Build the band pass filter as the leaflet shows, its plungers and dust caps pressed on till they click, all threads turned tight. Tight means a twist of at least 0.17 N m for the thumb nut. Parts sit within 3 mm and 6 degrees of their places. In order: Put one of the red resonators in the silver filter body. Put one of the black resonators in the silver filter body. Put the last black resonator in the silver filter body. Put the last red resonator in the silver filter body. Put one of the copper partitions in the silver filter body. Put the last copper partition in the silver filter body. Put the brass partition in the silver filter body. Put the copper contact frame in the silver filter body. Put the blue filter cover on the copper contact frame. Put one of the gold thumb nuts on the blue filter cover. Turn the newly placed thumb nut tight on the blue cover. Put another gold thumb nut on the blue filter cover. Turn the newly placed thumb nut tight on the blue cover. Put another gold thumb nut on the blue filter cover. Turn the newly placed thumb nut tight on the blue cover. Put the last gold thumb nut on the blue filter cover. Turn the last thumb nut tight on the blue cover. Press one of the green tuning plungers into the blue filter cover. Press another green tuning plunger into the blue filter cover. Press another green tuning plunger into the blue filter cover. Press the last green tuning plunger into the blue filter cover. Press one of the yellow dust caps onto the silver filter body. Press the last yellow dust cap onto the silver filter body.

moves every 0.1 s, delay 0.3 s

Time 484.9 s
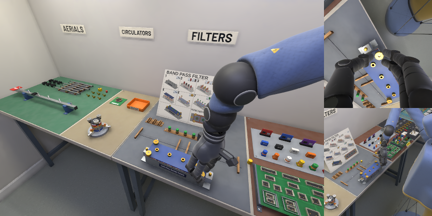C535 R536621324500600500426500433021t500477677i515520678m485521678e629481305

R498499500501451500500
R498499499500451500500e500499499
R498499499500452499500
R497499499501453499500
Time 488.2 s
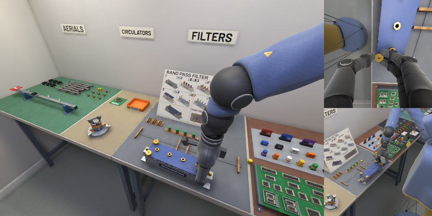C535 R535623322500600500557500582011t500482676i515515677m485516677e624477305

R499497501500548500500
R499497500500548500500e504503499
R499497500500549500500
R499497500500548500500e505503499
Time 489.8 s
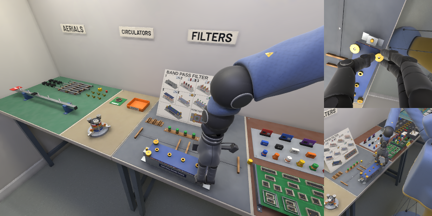C535 R535623323500600500468500405011t500482676i515515677m485516677e628482306

R499497499500548500500
R499497498500549500500e504502498
R498497499500549500500
R498497499500549500500e504502499
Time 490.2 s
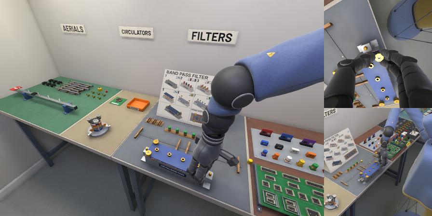C535 R536623323500600500414500450011t500482676i515515677m485516677e628482306

R498497499500548500500
R498497499500548500500e504501499
R498497499500549500500
R498497499500549500500e504502499
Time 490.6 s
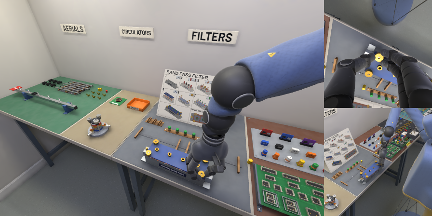C535 R536623323500600500402500519011t500482676i515515677m485516677e629483306

R498497499500547500500t500513495i500491497m500492497
R498497499500531500500t500505498i500496499m500497499e504501498
R498497500500513500500t500499500i500501500m500501500
Rt500498500i500502500m500502500
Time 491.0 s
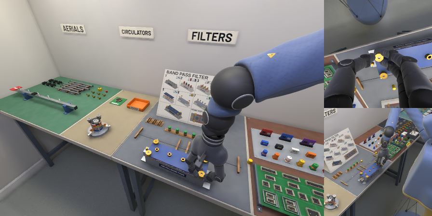C535 R536623322501600500439500579011t500482676i515515677m485516677e629484307

Rt500498500i500503500m500503500
hold
hold
hold
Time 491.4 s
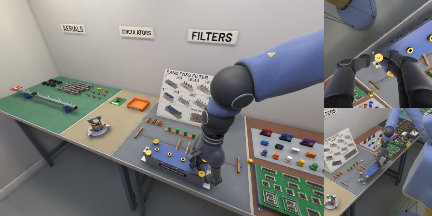C535 R535622322500600500456500590016t500479677i515517678m485518678e629484307

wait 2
R500497499500480500500
R500494499500460500500e505497494
R500494499500453500500i500501500e503495494
R500496500500452500500e502497496
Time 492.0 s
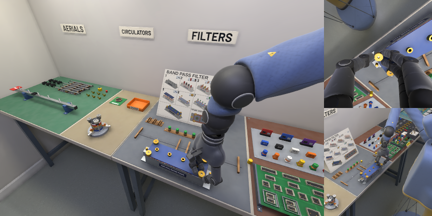C535 R536622322500600500446500584018t500479677i515519678m485519678e629484306

R499497501501452500500e503499497
R499498501501452500500t500499500i500501500m500501500
R499499500500452499500e501500499
R499499501500452499500i500501500
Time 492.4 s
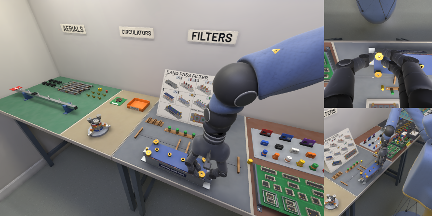C535 R536621323500600500404500528018t500479677i515520678m485519678e629482305

R498499501500452500500e501499499
R498499500500451500500
R498499500501451500500m500501500e500499499
R497499500501453500500
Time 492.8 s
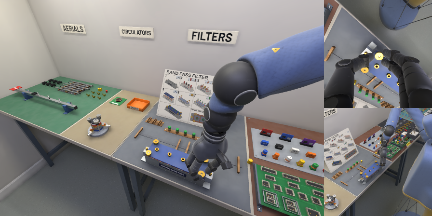C535 R536621323500600500413500450020t500478677i515521678m485520678e629481304

R497498500500452500500e500499499
R498499500500452499500
R498499500501451499500e499499499
R497499499500452500500
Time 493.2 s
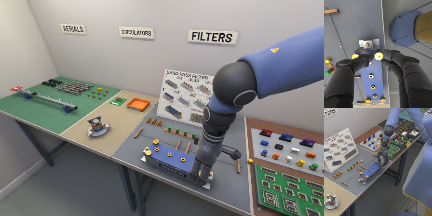C535 R535621323500600500459500409020t500478677i515521678m485521678e628480304

R497499499500452500500e500499499
R498499499500452500500
R498499499500452500500e500498499
R498499499500452500500
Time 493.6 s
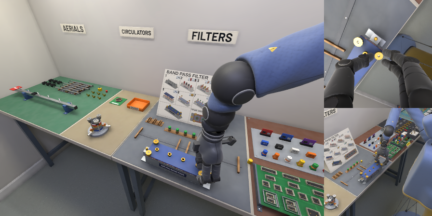C535 R535620324500600500529500404020t500478677i515521678m485521678e627479304

R498499498501452500500e500498498
R498499498501452500500
R498498498500452500500e500498498
R498499498500452500500
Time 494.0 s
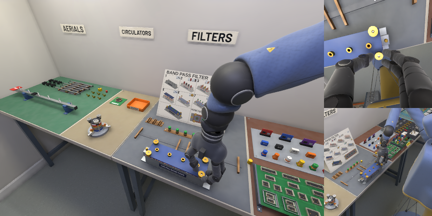C535 R535621323500600500589500455020t500478677i515521678m485521678e626478304

R499499498501452500500e501500498
R499499498501451500500
R499499499500452499500e500499500
R499501499500452499500e500499500
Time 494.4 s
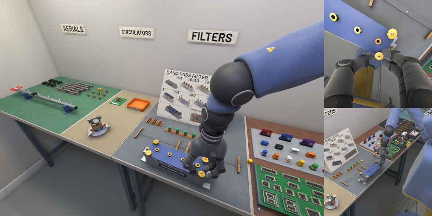C535 R534621323500600500599500516020t500478677i515521678m485521678e625477304

R499502499500452500500
R500503498500452500500e502502500
R501503498500453500500t500503500i500497500m500498500
R500502499500468500500t500505500i500495500m500496500
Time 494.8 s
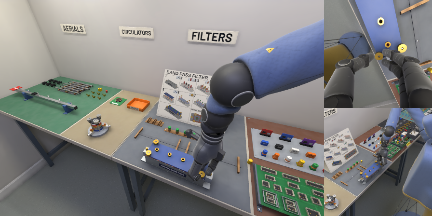C535 R535621322500600500564500577020t500478677i515521678m485521678e625476304

R499501499500487500500t500505500i500495500
Rt500502500i500500499m500496500
Ri500498499m500499500
Rt500507497i500493498m500496498
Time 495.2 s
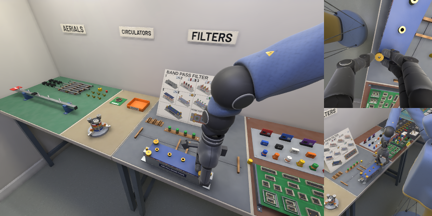C535 R535622322500600500522500598015t500481677i515518678m485518678e625477304

Rt500512495i500489497m500492497
Ri500490497
hold
Rt500510496
hold
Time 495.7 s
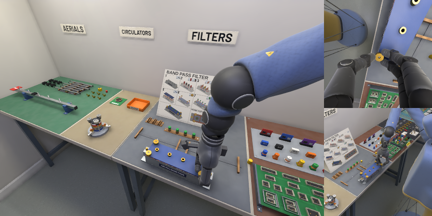C535 R535623322500600500522500597012t500483676i515517678m485517677e625477304

hold
R498498500500520500500e500499499
R497498500500540500500
R497498500500547500500t500511496
R497498501500547500500t500512495i500490496m500492497e502503501
R497498501500549500500t500514494i500488495m500490496
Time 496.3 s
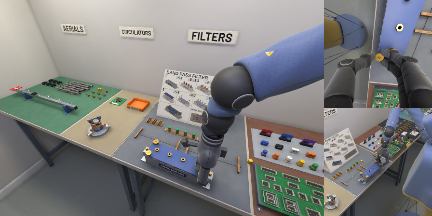C535 R535623322500600500549500587011t500483676i515517678m485517677e624477305

R498498501500549500500t500515494e502503500
R498498501500548500500
R498498501500548500500e503503500
R498498501500548500500
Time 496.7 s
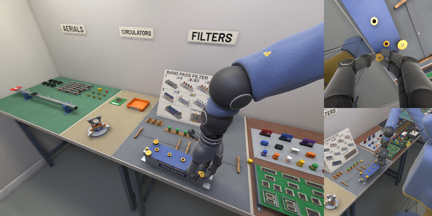C535 R534623323500600500594500533011t500483676i515516678m485517677e624478305

R499498501500548500500e505503499
R499498501500548500500
R499498501500549500500e505504499
R499498501500548500500
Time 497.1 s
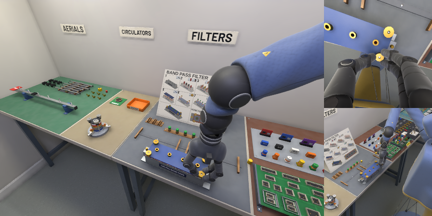C535 R534623323500600500593500464011t500484676i515517678m485517677e625479306

R500498500500548500500e506503499
R500498500500548500500
R500498500500548500500e506503498
R500498500500548500500
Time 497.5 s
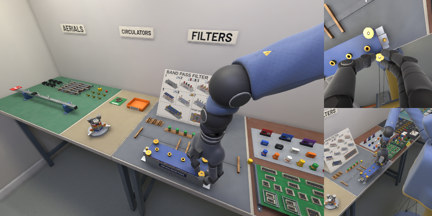C535 R535623324500600500546500411011t500484676i515517678m485517677e626480306

R500498499500548500500e506503498
R500498499500548500500
R500498499500548500500e505503499
R499498499500549500500
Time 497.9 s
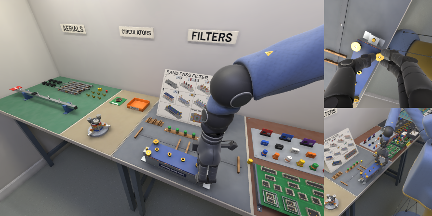C535 R535622324500600500476500403011t500484676i515517678m485517677e627481306

R499498499500548500500e504502499
R499498499500548500500
R499498498500549500500e505503498
R499498498500548500500
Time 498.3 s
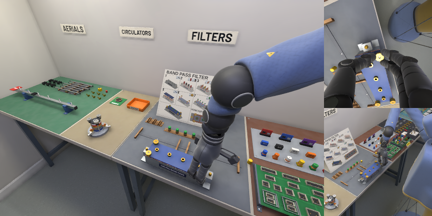C535 R536623324500600500418500442011t500484676i515517678m485517677e628482306

R498498498500548500500e504502499
R498498499500548500500
R498498499500548500500e504502499
R498498499500549500500
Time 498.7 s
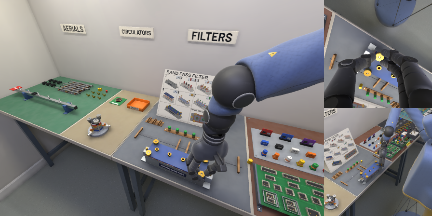C535 R536622323500600500401500511011t500483676i515517678m485517677e629483306

R498498499500549500500e504502499
R498498499500547500500t500512495i500490496m500492497
R498498499500532500500t500505498i500496499m500497499
R498498500500513500500t500499500i500501500m500501500
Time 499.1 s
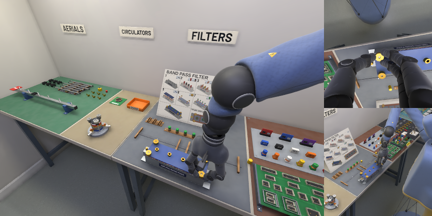C535 R536623322500600500432500573011t500483676i515517678m485516677e629484307

Rt500498500i500502500m500502500
Rt500498500i500503500m500503500
R499498499
Ri500502500
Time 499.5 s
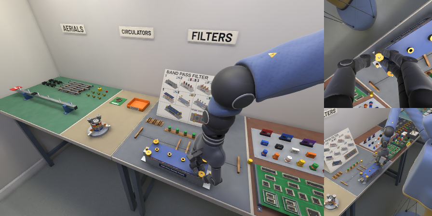C535 R536622322500600500456500590015t500480677i515518678m485518677e629485307

Ri500501500m500499500
Rt500498500m500499500
Rm500501501
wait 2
R499497500501480500500m500501500e502497497
R499495500501460500500
R499494500500452500500e502496495
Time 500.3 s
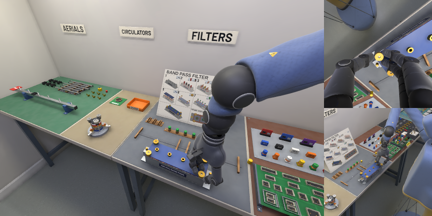C535 R536622322500600500456500590020t500478677i515520678m485520678e630484307

R499496500500452499500e502498497
R499497501500452499500e503499498
R499499501500452500500e502500498
R499499501500452500500
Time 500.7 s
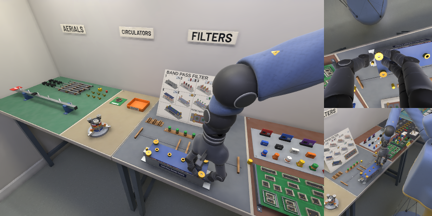C535 R536621323500600500415500553020t500478677i515520678m485521678e629482305

R499499500501452500500e502500498
R498499500501452500500
R498499501500452499500e500499500
R498499501500452499500
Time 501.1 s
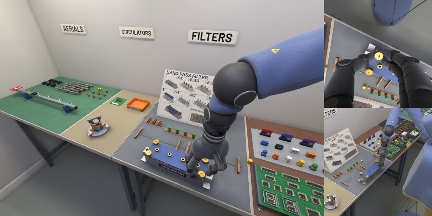C535 R536621323500600500403500476020t500478677i515520678m485521678e629482305

R498499500500452500500e500498498
R498499500500452500500
R497498500501452500500
R497499499501452500500e500499499
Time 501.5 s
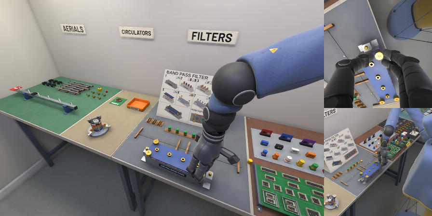C535 R536621324500600500436500423020t500478677i515520678m485521678e629481305

R498499499500452500500
R498499499500452499500e499498499
R497499499501452500500
R497499499501453500500e500499499
